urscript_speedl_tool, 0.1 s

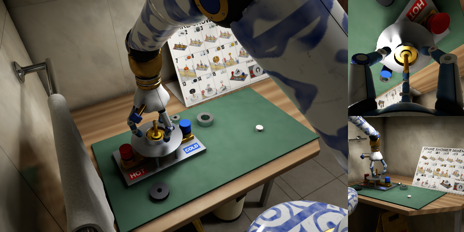R -80 459 503, -1 100 1, -67 -1 74, 72, tips 0 -44 147, 38 22 147, -38 22 147. Camera 566, -4 64 77, 100 6 0

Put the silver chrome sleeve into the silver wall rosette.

speedl(in_tool([-0.016, -0.004, -0.170, 0.00, 0.00, 0.00]), a=5)
rq_move(130)
set_thumb([0.000, 0.037, -0.032])
set_index([-0.034, -0.011, -0.030])
set_middle([0.034, -0.011, -0.030])
